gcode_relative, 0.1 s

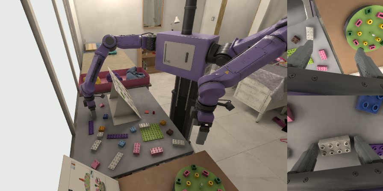R 537 -402 20, 0 0 -100, 37 93 0, 82. L 441 300 233, 0 0 -100, 87 50 0, 94. Base. Camera 904 400 667, -64 -56 -53, -65 76 0

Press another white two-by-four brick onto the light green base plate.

T1 G91 G1 X0.0 Y0.0 Z0.0 A0.0 B0.0 C0.0 S42.0
